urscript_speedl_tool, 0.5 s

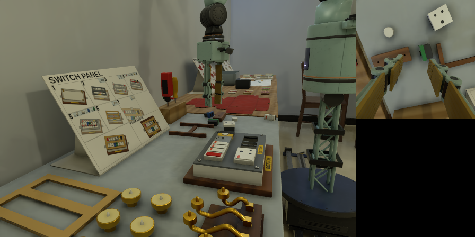R 144 199 1009, -1 100 -2, -70 -2 -71, 57. Base. Camera 304, -1 26 96, 100 5 0

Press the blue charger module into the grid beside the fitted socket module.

speedl(in_tool([-0.124, -0.124, 0.061, 0.01, 0.00, -0.30]), a=5)
rq_move(173)
set_base([0.000, 0.000, 0.000])
